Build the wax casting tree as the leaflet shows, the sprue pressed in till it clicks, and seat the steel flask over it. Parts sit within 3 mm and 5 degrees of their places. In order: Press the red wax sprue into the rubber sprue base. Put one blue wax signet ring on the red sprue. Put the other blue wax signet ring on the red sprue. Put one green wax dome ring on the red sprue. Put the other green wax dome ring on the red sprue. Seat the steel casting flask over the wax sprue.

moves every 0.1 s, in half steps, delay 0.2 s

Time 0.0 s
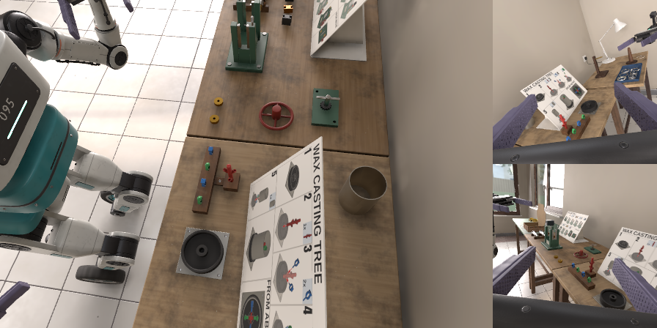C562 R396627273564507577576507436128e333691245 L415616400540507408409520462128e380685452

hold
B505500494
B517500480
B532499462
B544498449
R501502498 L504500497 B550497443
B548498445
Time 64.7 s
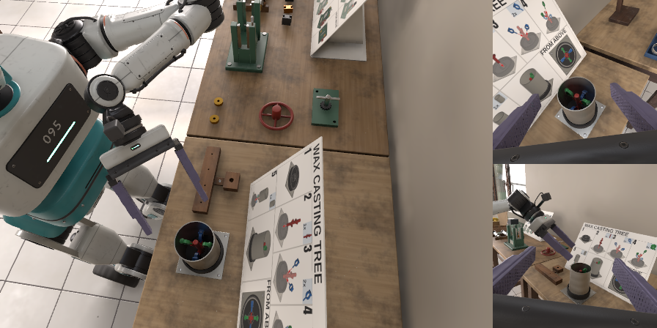C562 R406627256581507559558507419128e337692243 L461652297541565436416500446116e473613404

done
